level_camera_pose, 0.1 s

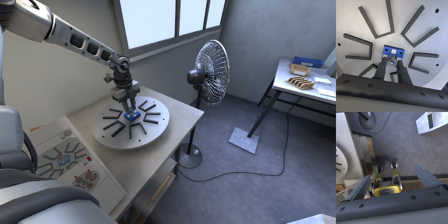R 289 65 141, 0 100 0, 88 0 -47, 110. L -175 366 452, 0 100 0, 61 0 79, 26. Base. Head 28 41. Camera 1351, 0 65 76, 100 0 0
R572516285500600500588500453110 L456592363500600500561500579026 B500500500 E500500

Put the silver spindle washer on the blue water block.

L456592363500600500561500579021
